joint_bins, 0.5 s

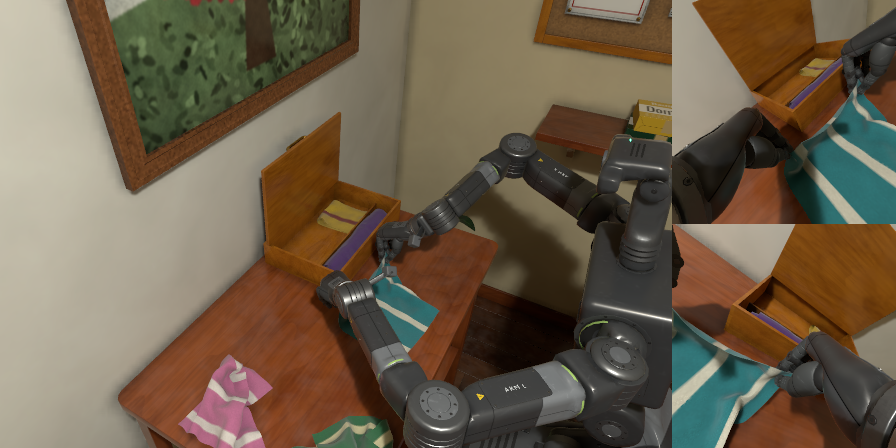R joints 110 27 -105 102 51 -69 92, 594 -60 64, 14 6 -99, 99 -7 13, 0, tips 14 38 125, 22 50 126, 4 49 126, -13 47 122, -27 48 109. L joints 102 48 -95 91 95 -37 17, 614 140 78, 1 -32 -95, -87 47 -17, 0, tips 10 -44 125, 19 -48 125, 3 -50 127, -12 -47 122, -28 -49 109. Torso joints 182. Camera 237 894 982, 37 -69 -62, -88 -47 0

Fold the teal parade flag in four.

147 147 134 145 152 132 107 0 128 128 128 128 128 128 128 128 128 128 128 128 128 128 128 154 128 123 154 94 105 190 1 128 128 128 128 128 128 128 128 128 128 128 128 128 128 128 128
